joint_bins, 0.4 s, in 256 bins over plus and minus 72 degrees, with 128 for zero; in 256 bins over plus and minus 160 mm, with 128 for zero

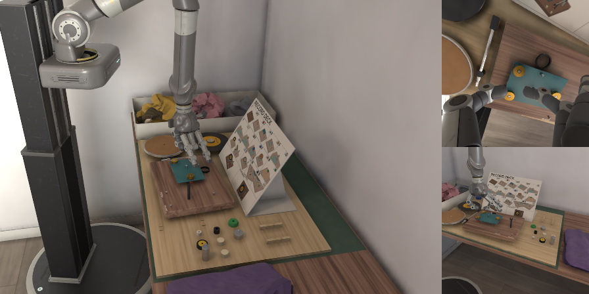R joints -6 54 -1 129 24 -6 38, 421 25 116, 3 -4 -100, 60 -80 5, 28, tips 0 -27 158, 30 124 157, 0 24 160, -30 125 157. Torso joints 968. Base. Camera 602 -1379 959, -3 87 -50, 100 5 3

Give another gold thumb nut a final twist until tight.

128 129 128 125 94 129 95 47 128 128 128 128 128 128 128 128 128 128 128 128 128 128 128 128
